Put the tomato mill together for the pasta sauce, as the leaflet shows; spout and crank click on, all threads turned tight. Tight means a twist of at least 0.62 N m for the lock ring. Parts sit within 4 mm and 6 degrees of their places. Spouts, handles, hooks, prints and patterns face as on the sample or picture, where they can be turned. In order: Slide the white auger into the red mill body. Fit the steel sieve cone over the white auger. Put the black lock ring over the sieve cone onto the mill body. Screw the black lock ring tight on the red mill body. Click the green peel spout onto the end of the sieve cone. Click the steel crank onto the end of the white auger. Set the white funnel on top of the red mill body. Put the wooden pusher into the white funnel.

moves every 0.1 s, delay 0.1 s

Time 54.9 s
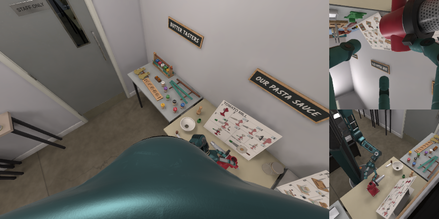C560 R592703269591535476540446574082t500452652i544525653m458524652e506648251

R489521492
R494523495
R499523499i498499500
R502522504
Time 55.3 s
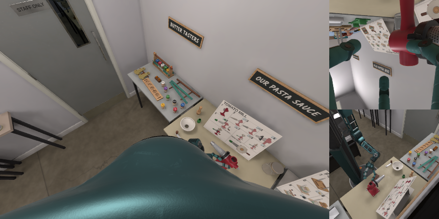C560 R588712267591535476540446574079t500452652i540523652m458524652e506648251

R497514510
R491502514i502501501
R491482510i503502501
R496466503i503502500
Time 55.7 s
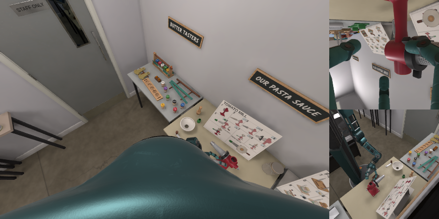C560 R586715271591535476540446574078t500452652i540523652m458524652e508647255

R508463506
R518468513
R515480511
R506494504
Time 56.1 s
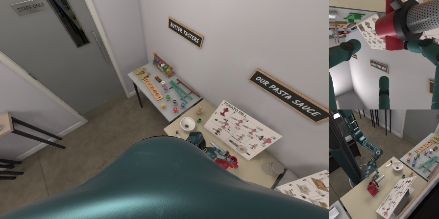C560 R590701275590535476540446574080t500452652i542524652m458524652e507648253

hold
hold
R499499500
hold
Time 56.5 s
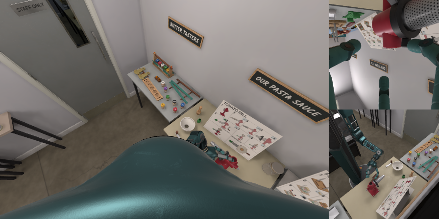C560 R591701275590535476540446574080t500452652i542524652m458524652e507647253

hold
R501500501
hold
hold
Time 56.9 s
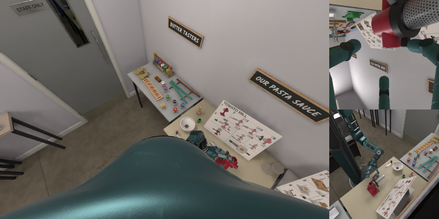C560 R590700275591535476540446574080t500452652i542524652m458524652e507647253

hold
R511500509
R522501515
R522501505
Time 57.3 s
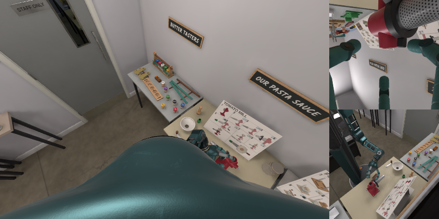C560 R594700278591535476540446574080t500452652i542524652m458524652e509647256

R515501491
R501499485
R488498484
R483501485
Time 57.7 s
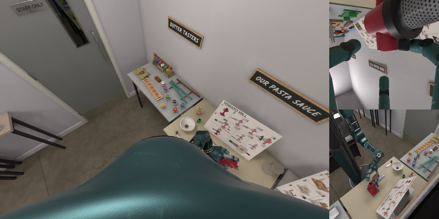C560 R597701274590535476540446574081t500452652i542525652m458524652e511646257

R483505487
R485509489i497498500
R487513490
R489516491i496498500
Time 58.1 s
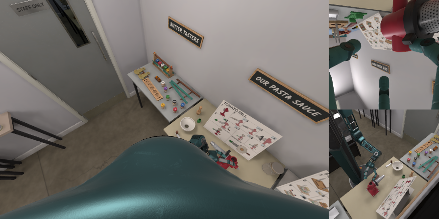C560 R591704268591535476540446574082t500452652i544525653m458524652e505648250

R491517493
R494512496i496498500
hold
hold
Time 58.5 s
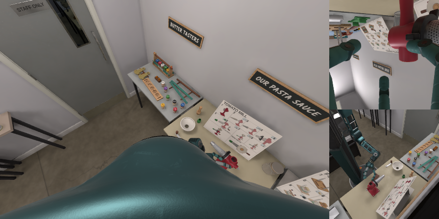C560 R589709267591535476540446574079t500452652i540523652m458524652e505648250

R500501500
R500502499
R500507499i501500500
R500513499
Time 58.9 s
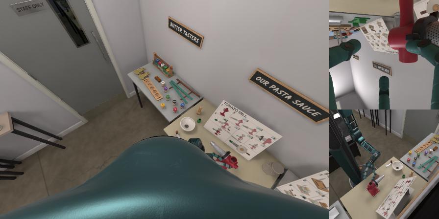C560 R588709267591535476540446574079t500452652i540523652m458524652e505648250

R501516500i501501500
R502515502i502501500
R502509502
Ri503502500
